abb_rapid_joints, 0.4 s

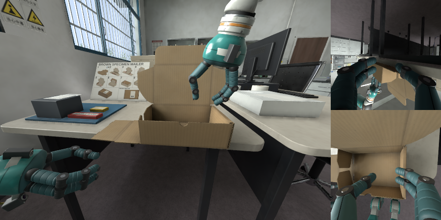R joints 129 62 -95 117 -93 62 -9, 509 -70 121, 27 17 -95, 8 -99 -15, 42, tips 0 -30 146, 12 29 146, -12 29 146. L joints 9 83 -32 123 31 18 -74, 375 212 -23, 53 -79 -31, 83 56 1, 42, tips 0 30 145, 12 -29 147, -12 -29 147. Torso joints 369. Base. Head 7 18. Camera 186 10 184, 94 11 -31, 12 -99 0
T_ROB_R: MoveAbsJ [128.9,62.3,-95.0,116.7,-93.2,62.3,-8.8], vmax, fine, tool0;
T_ROB_R: g_MoveTo 42.0;
T_ROB_R: Set_thumb [0.0,-30.3,145.6];
T_ROB_R: Set_index [11.5,28.8,146.3];
T_ROB_R: Set_middle [-11.5,28.9,146.5];
T_ROB_L: MoveAbsJ [9.1,83.3,-31.8,122.8,30.7,18.1,-74.1], vmax, fine, tool0;
T_ROB_L: g_MoveTo 41.6;
T_ROB_L: Set_thumb [0.0,29.7,145.1];
T_ROB_L: Set_index [11.5,-28.9,146.5];
T_ROB_L: Set_middle [-11.5,-28.9,146.7];
Set_torso [368.6];
Set_base [0.0,0.0,0.0];
Set_head [6.8,18.3];

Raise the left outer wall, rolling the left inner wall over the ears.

T_ROB_R: MoveAbsJ [131.4,45.4,-101.9,111.7,-101.3,70.8,5.0], vmax, fine, tool0;
T_ROB_R: g_MoveTo 41.8;
T_ROB_R: Set_thumb [0.0,-30.4,145.5];
T_ROB_R: Set_index [11.5,28.5,146.2];
T_ROB_R: Set_middle [-11.5,29.0,146.4];
T_ROB_L: MoveAbsJ [8.8,83.6,-31.2,123.4,31.1,17.7,-74.1], vmax, fine, tool0;
T_ROB_L: g_MoveTo 41.4;
T_ROB_L: Set_thumb [0.0,30.1,145.2];
T_ROB_L: Set_index [11.5,-29.1,146.5];
T_ROB_L: Set_middle [-11.5,-29.4,146.6];
Set_torso [366.5];
Set_head [6.8,18.2];
